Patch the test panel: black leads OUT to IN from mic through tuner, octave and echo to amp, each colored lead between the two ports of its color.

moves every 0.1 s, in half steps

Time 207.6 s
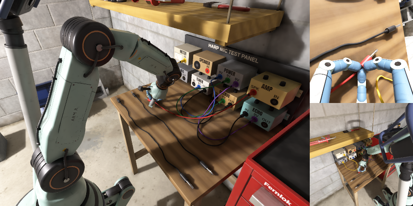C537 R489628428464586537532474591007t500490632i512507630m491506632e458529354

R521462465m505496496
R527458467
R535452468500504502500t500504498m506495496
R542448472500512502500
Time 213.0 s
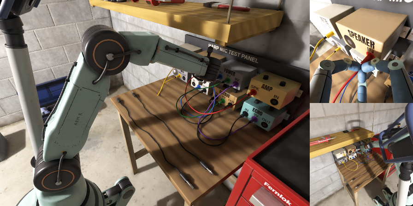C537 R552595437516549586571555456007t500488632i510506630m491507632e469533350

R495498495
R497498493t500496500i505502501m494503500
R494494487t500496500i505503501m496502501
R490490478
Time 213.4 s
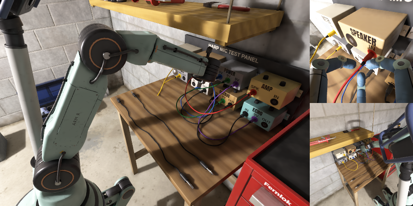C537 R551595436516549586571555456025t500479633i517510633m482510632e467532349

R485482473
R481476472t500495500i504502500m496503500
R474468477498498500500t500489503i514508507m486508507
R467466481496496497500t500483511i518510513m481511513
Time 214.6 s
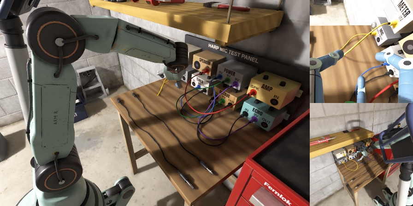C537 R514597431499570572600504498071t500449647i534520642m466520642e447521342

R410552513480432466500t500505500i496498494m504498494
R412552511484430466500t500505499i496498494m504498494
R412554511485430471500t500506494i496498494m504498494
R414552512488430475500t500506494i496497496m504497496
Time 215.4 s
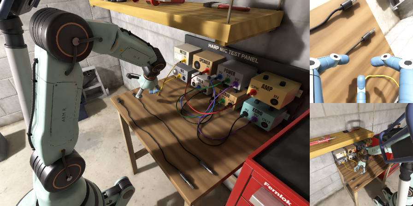C537 R479618435474585545554475580045t500466636i525514633m475514633e449523347

R487508502500488498500t500504497i495497500m505498500
R496502501500496500500t500504498m504498500
Rt500504499i496498500m504498500
Rt500503500i495497500m504497500
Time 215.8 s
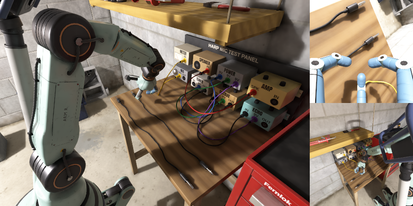C537 R477619435472586543549474583034t500470632i520511633m481511632e449523348

Rt500504500i495497500m504497500
Rt500506500i495497500m504497500
Rt500506500i495497500m504498500
Rt500505500i495497500m504498500
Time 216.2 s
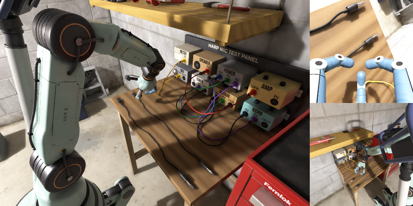C537 R477619435472586543549474583022t500476632i515508633m485508633e449523348

Rt500505500i495497500m504498500
Rt500505500i496498500m504498500
Rt500505500m504498500
Rt500505500
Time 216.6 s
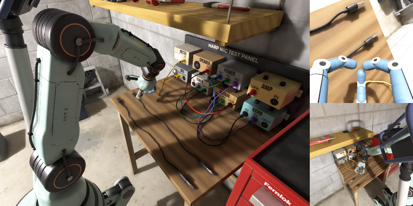C537 R477619435472586543549474583011t500482633i510506633m489506633e449523348

Rt500505500
Rt500505500
Rt500505500
R498500502t500501499i497498498m503498498
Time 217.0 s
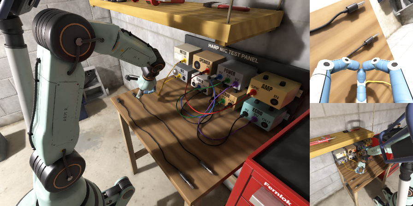C537 R477619435472586543549474583006t500488633i509505633m491505633e449523348

R490504508500502500500t500500499i499499499m501499499
R479510516500504500500t500501500m500500501
R464516530500506500500i501501501m499501501
R454520536500508500500t500493501i508505501m492505501
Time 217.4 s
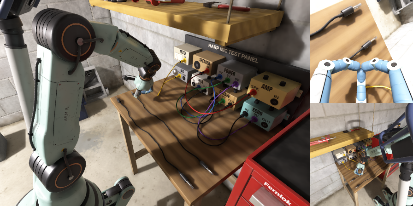C537 R473621439473586544552475582003t500489632i508504632m492505633e449523349

R457524532500508500500m492505500
R466524526500506500500i507504500m493504500
R479526514t500497500
R491524506
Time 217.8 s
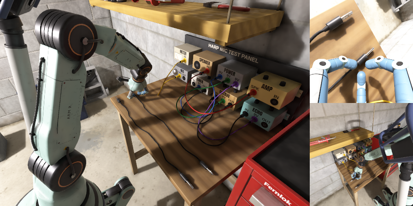C537 R465627445475586544555475579020t500482633i516509633m484509633e449524352

R497520504
R500516502
R500512500
R500508500
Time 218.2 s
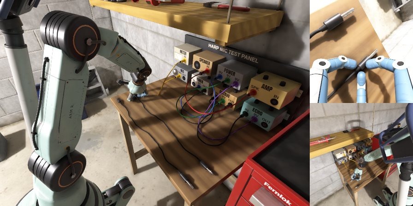C537 R465631445475586545555475579021t500481633i516509633m484509633e450525354

hold
hold
Rt500505500m504497500
hold
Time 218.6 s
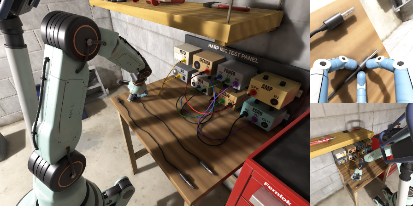C537 R465631445475586545555475579019t500483633i516509633m486509633e450526354

Rt500505500
Rt500504500m504498500
Rt500504500m504498500
Rt500504500m504498500
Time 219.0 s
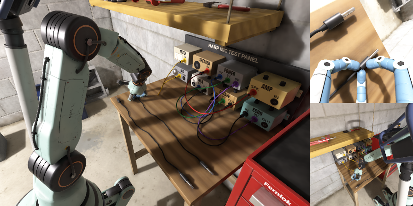C537 R465631445475586545555475579013t500488633i517510633m490506633e450526354

Rt500500499m501499499
Rt500502497i495497497m503497496
Rm504497496
R500498500t500503498
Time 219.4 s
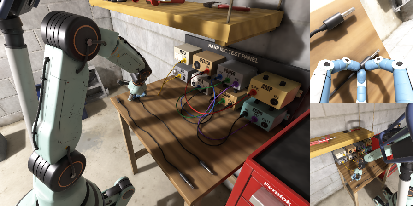C537 R465631445475586545555475579009t500489632i513508630m491506631e450526354

R500492500i498499500
R500480500500502500500t500503499i498499500m504497498
R504468503500506500500t500503498i498499499m505497497
R511462508498514498500t500502499i499499500m503497498
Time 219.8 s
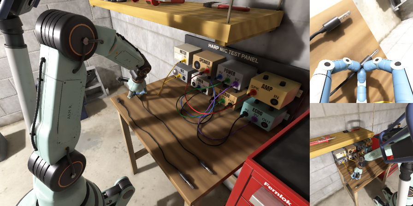C537 R466626446477586545558475577007t500489632i512507630m492506632e449524352

R520460514496528497500t500503498i498499499m504497497
R531468520494542497500t500503499i500500501m503497498
R537476528494552497500i499500500
R539480530497558495500i498499500m505496497
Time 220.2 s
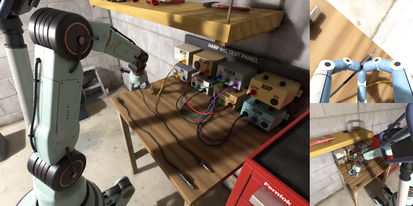C537 R473619451494588547580476555006t500490632i511507630m492506632e447523350

R539484528499560494500t500505498i497498499m506495496
R537488528501560494500t500505497i496498498m507495495
R535490527502562492500t500507496i496497498m508494494
R535490527503562493500t500507495i495497497m509493492
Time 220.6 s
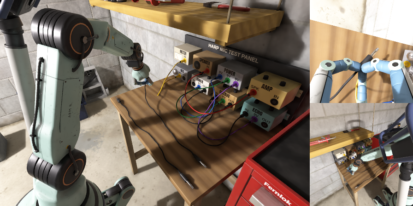C537 R482617457520588544595471515002t500491632i507504628m493507633e446524353

R536488525508560491500t500507496
R536490525510562492500m509492493
R537490528512564492500t500507496i498499499
R542494526516562493500
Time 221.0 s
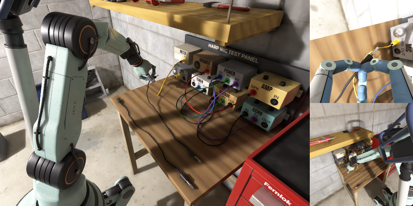C537 R491614462543583536589467469002t500491632i507504628m493507633e446527361

R546496523516556493500
R552504516514542492500
R557512509511528494500
R558520503507514497500
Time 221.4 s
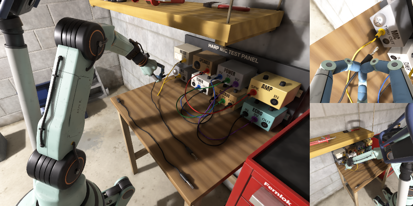C537 R503615465555578530576469443001t500491633i507504628m493507633e448532369

R557526499t500505497i499500501m507493495
R555526499
R551524500m507493494
R544522503t500506496i499499499
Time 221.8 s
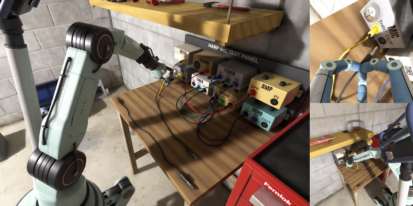C537 R515621465555578530575469442001t500491633i507504629m493507634e453535372

R536518505
R526512505
R516508503
hold
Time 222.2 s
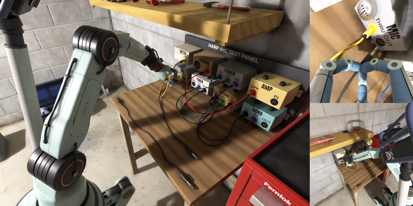C537 R520624466555578530575469442001t500491633i507504629m493507634e455538375

R502500500
hold
hold
R504500503497502504500
R507500505497504507500
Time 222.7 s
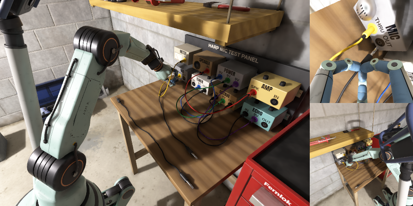C537 R520624467554579528575469442001t500491633i507504629m493507634e456539375

R510502510495506507500
R514500513495506507500
R514500513
R515500509500500502500
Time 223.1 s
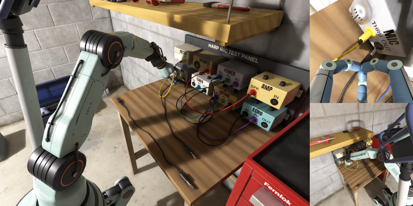C537 R523624469552582524575471440001t500491633i507504629m493507634e458542379

R513500507
R515500509
R516500511
R518500512
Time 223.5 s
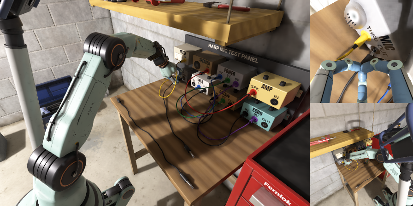C537 R526624471551582524575471440001t500491633i507504629m493507634e459545381

R518500512
R520500512t500507496i497499499m509492493
R520500512t500508495i496498498m509491492
R524500515m510491491
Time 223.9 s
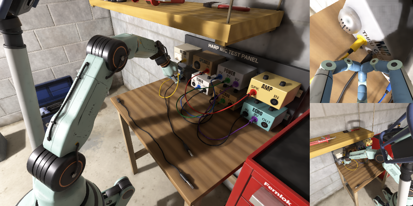C537 R529624473551582524575471440001t500491633i507504629m493507634e460547382

R524502515
R518500510
R517500509
hold
hold
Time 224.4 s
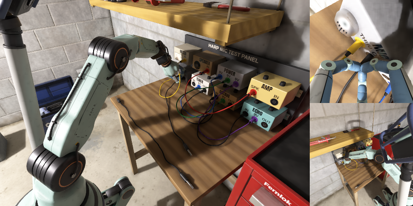C537 R530624473551582524575471441001t500491633i507503628m493507634e461549384

R509500504
R504500501
R498500498t500504497i499500500m505494494
R495500495t500496498i505504502m497499497
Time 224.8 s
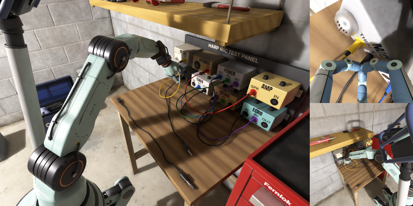C537 R530624473552582525575471440001t500491633i507503629m493507634e461548383

R493502495t500490500i509506504m491502499
R491500494t500490501i510506504m490503500
R493498495t500490501i507504502m491504501
R493496495t500491501i505503501
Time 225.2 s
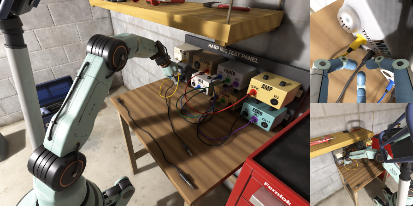C537 R528624472552582524575471440021t500481632i516509633m484509633e460547382

R489490492t500490500i504502500m495503500
R482482488t500491500i503502500m497502500
R473478483t500494500
R463478481t500501500
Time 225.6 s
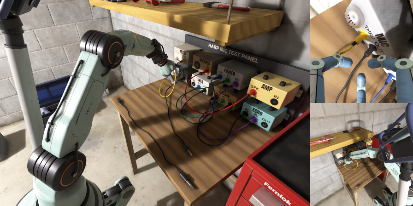C537 R523620469552582525575471440033t500472632i520511633m480511633e458542379

R455480481t500504500
R449482482t500495501i510506502m490506502
R441480487t500490508i520511514m480511514
R439478490t500481514
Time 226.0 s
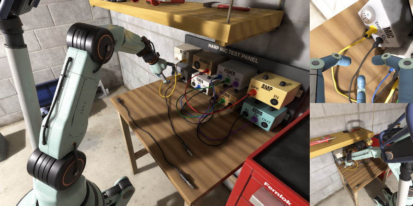C537 R511615465552582525575471440055t500467637i532518641m468518641e453536373

R440478492496498499500m488507510
R445478491492492498500
R458480477482482499500t500497502
R473486460468470498500
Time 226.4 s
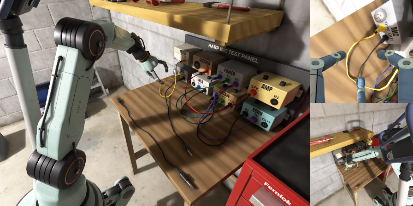C537 R500611461551583521580464452075t500455647i540523646m460523647e448531369

R496496438456454496500
R511504421448442496500t500504496i496498496m504497496
R520508410441436499500t500505495
R520510406439432500500t500505495i494497494m505497494
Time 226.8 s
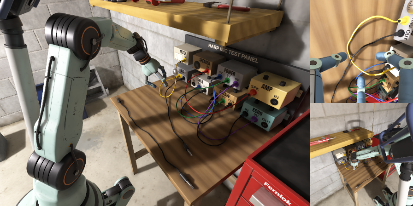C537 R503612443547588509588453507066t500459643i536521643m464520643e448528361

R521510404440430505500t500505494i495497494m505498494
R523510401440430507500t500506493i495497494m504498494
R523510401441430511500i496498494m504498494
R523510403442430513500i496498494m504498494
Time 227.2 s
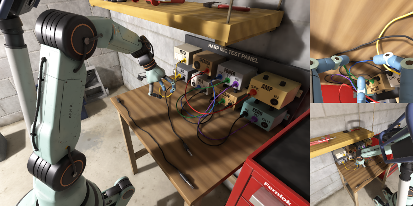C537 R508614421541591493569474568053t500465636i530517636m470517636e448525354

R525510401444428518500t500501499i496498496m504498496
R525510401445428520500t500501499i496498498m504498498
R523512403446430524500t500502498i496498499m504497499
R523510403446428526500t500503498i495497500
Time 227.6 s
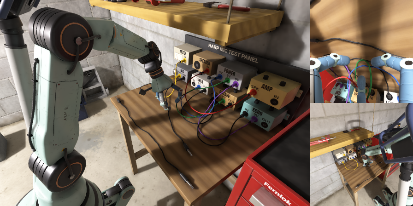C537 R513617399535591477522516596045t500467634i525515633m475515633e448523348

R523510405450428529500t500504498m505497500
R522510407451432531500t500504499i496497500m505498500
R520510416455438532500i495497500m505498500
R517508432464448528500t500502500m505497500
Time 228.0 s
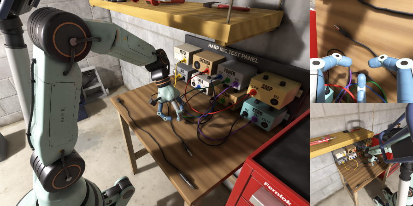C537 R517619379530588462468546583034t500471633i520511633m480512633e448522346

R512506449473462521500t500506500i495498500m504497500
R508504467483476515500i495497500m504497500
R505502485491490506500t500505500i495497500m505497500
Rt500504500i495497500m505497500
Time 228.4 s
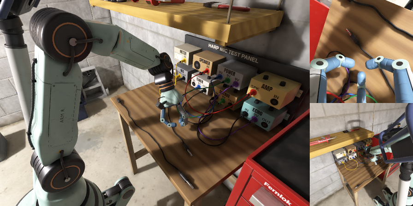C537 R519620373528586457452551571022t500477633i515508633m485509633e449523345

Rt500504500i495497500m505497500
Rt500505500i495497500m505497500
Rt500505500m504498500
Rt500505500
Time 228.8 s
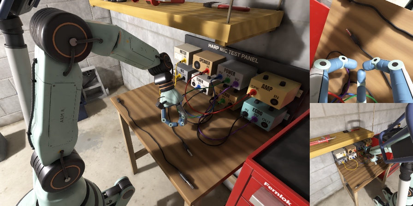C537 R519620373529586457452552571011t500482633i510506633m490506633e449523346

Rt500505500
Rt500505500
Rt500505500
R502502490500502500500t500501499i497498498m503498498
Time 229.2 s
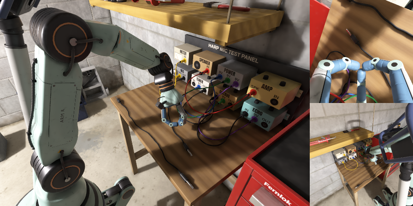C537 R519620373529586457453552571006t500488633i509505633m491505633e449523346

R504508478500506500500t500502500i499500500m501500500
R510514459500514500500
R513520443500520500500t500497500i505503500m495503500
R513524443500518500500t500492500i509505500m492505500
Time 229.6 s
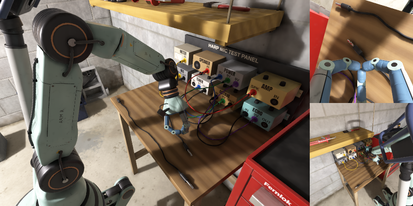C537 R521623363524586454461551576007t500488633i510506632m490506632e450523345

R511524453500514500500m492504500
R506524469500508500500
R503526484
R501522494
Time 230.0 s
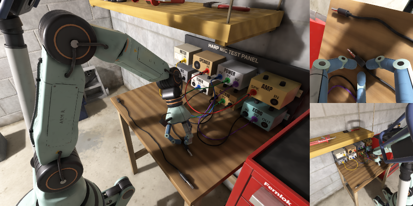C537 R522629357521586453464551578022t500481633i516510632m484509633e452524345

R500518498
R500514498
R500510500
hold
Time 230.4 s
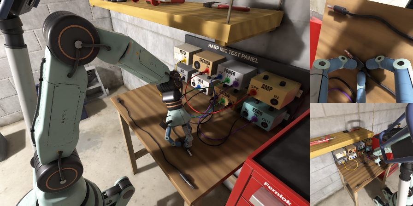C537 R522631357521586453465551578022t500481633i517509632m484509632e453524346

R500502500
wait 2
Rt500501500i496498501m504499501
hold
Ri496498500m504498500
Ri495498500m505498500
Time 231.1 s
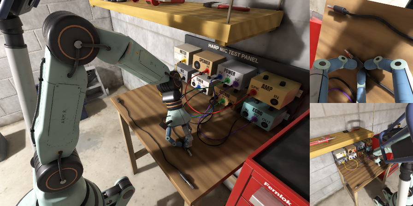C537 R522631357521586453465551578017t500481633i513507633m487508633e453524346

Ri495497500m505497500
hold
Rm500500499
Rt500503499i496498497m504499497
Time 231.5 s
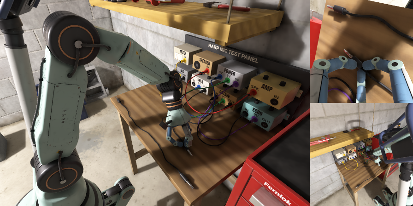C537 R522631357521586453465551578012t500482632i510505634m489505634e453524346

Rt500504498i495498495m505498496
hold
Rt500503499i495497496m506497497
R500498500
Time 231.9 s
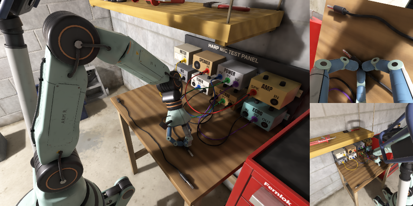C537 R522631357521586453465551578008t500485630i509505632m490505632e453524346

R500490500
R500478500t500502500i493497496m506497496
R498466508500496500500t500503500m507497496
R496452522500484500500
